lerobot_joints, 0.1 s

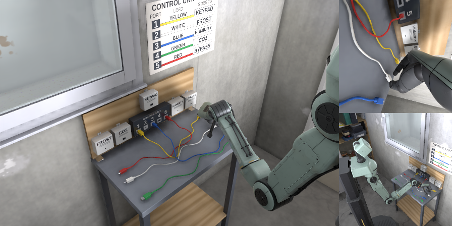R joints -7 11 106 -20 -69 -31, 679 -16 34, 26 -59 -77, 92 40 0, 10, tips 20 36 149, 21 77 150, 8 53 89, -13 48 80. Torso joints 537. Base. Camera -260 513 834, 78 -25 -58, -32 -95 -1
{"j1.pos": -7.4, "j2.pos": 11.3, "j3.pos": 106.2, "j4.pos": -20.2, "j5.pos": -69.1, "j6.pos": -31.4, "grip.pos": 8, "thumb_x.pos": 19.8, "thumb_y.pos": 36.2, "thumb_z.pos": 148.9, "index_x.pos": 21.2, "index_y.pos": 76.9, "index_z.pos": 150.4, "middle_x.pos": 8.2, "middle_y.pos": 52.7, "middle_z.pos": 89.4, "ring_x.pos": -13.4, "ring_y.pos": 48.3, "ring_z.pos": 79.8, "t1.pos": 536.6, "forward.pos": 0.0, "left.pos": 0.0, "turn_left.pos": 0.0}

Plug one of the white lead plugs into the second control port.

{"j1.pos": -7.3, "j2.pos": 10.6, "j3.pos": 104.7, "j4.pos": -20.5, "j5.pos": -66.9, "j6.pos": -30.6, "grip.pos": 8, "thumb_x.pos": 20.4, "thumb_y.pos": 36.0, "thumb_z.pos": 148.5, "index_x.pos": 21.1, "index_y.pos": 76.8, "index_z.pos": 150.4, "middle_x.pos": 8.2, "middle_y.pos": 52.7, "middle_z.pos": 89.5, "ring_x.pos": -13.4, "ring_y.pos": 48.3, "ring_z.pos": 79.9, "t1.pos": 536.6, "forward.pos": 0.0, "left.pos": 0.0, "turn_left.pos": 0.0}
